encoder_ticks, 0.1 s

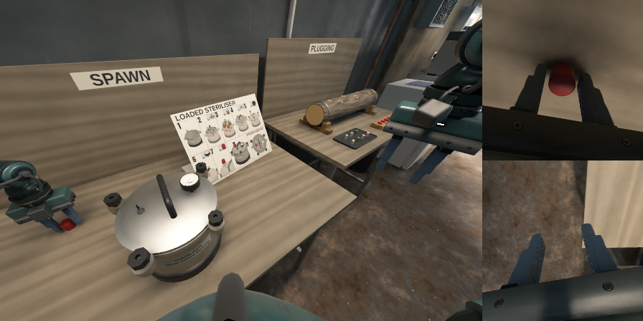R joints 130 73 -103 117 -67 108 94, 344 -331 270, 0 0 -100, 74 67 0, 44. L joints 83 78 -97 83 -90 76 -145, 423 523 19, 0 0 -100, 50 -87 0, 37. Torso joints 297. Base. Camera 116 -4 479, 80 -4 -61, -5 -100 0
3532,2883,880,3378,1281,3278,3115,44,2988,2939,949,2994,1026,2914,398,37,297,0,0,2048

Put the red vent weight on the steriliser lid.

3531,2883,880,3378,1281,3278,3115,44,2988,2939,949,2995,1026,2914,398,33,297,0,0,2048
